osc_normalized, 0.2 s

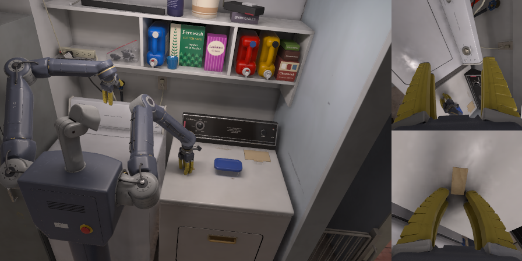R 571 -346 917, -1 0 -100, -80 -59 0, 35. L 626 80 1354, 58 11 -80, 80 -22 55, 100. Camera -648 -434 2028, 83 3 -55, 10 -99 8

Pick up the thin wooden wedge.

[-0.003, -0.004, -0.021, 0.000, 0.000, 0.000, 0.56, 0.001, -0.006, -0.009, 0.005, 0.006, -0.015, -0.82]
